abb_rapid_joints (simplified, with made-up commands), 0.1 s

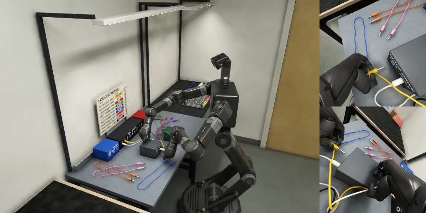R joints 72 2 -85 56 88 -49 -28, 528 122 899, 1 0 -100, 26 97 0, 14, tips 17 26 105, 18 66 106, 6 44 69, -10 40 62, -21 40 55. L joints 47 53 -79 123 34 -90 153, 370 215 849, 21 -40 -89, -26 -90 34, 0, tips 17 -37 105, 19 -59 107, 6 -45 63, -10 -43 56, -22 -42 51. Torso joints 357. Base. Camera 184 1695 1947, 14 -89 -43, -99 -15 -1
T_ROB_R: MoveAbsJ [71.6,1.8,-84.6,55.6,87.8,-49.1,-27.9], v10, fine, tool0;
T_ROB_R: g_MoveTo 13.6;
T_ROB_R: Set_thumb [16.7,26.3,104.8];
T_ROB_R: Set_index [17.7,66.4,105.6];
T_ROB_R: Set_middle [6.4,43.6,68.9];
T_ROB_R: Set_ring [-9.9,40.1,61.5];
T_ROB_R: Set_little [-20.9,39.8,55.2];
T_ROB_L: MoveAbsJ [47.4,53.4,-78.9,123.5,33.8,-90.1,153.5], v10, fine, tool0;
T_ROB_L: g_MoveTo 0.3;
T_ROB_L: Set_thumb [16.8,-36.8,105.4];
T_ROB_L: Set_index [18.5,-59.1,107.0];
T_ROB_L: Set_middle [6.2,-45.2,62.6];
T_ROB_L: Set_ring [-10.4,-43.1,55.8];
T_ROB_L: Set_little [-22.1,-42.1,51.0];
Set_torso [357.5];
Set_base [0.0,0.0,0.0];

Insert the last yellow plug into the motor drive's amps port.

T_ROB_R: MoveAbsJ [70.8,1.4,-84.8,54.6,87.9,-48.7,-28.8], v60, fine, tool0;
T_ROB_R: g_MoveTo 11.7;
T_ROB_R: Set_thumb [17.8,28.6,105.6];
T_ROB_R: Set_index [17.7,65.9,106.4];
T_ROB_R: Set_middle [6.4,43.5,66.9];
T_ROB_R: Set_ring [-9.9,40.1,59.8];
T_ROB_R: Set_little [-21.0,40.2,53.3];
T_ROB_L: MoveAbsJ [48.4,52.6,-78.3,121.9,35.3,-89.8,151.6], v80, fine, tool0;
T_ROB_L: g_MoveTo 0.0;
T_ROB_L: Set_thumb [18.5,-55.0,94.7];
T_ROB_L: Set_index [23.4,-38.3,89.1];
T_ROB_L: Set_middle [6.2,-44.4,63.2];
T_ROB_L: Set_ring [-10.6,-43.5,55.5];
T_ROB_L: Set_little [-21.7,-42.1,51.2];
